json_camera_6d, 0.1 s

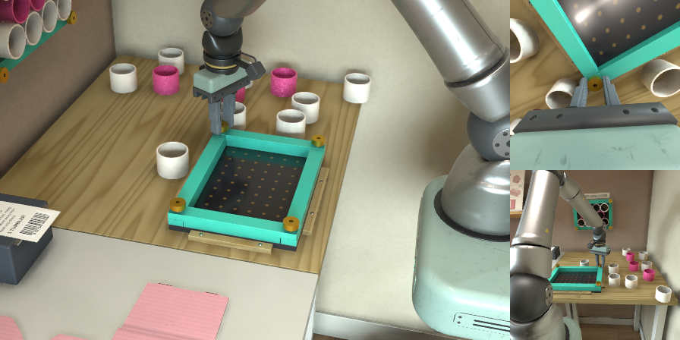R -63 -89 1388, -3 83 56, -64 41 -65, 25. Camera 747, 3 -83 -55
{"arm": {"position": [-0.063, -0.089, 1.388], "rotation": [0.772, 0.371, -0.517, -0.636, 0.414, -0.652], "gripper": 0.025}}

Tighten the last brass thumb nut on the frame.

{"arm": {"position": [-0.063, -0.089, 1.388], "rotation": [0.391, 0.520, -0.759, -0.920, 0.197, -0.339], "gripper": 0.019}}
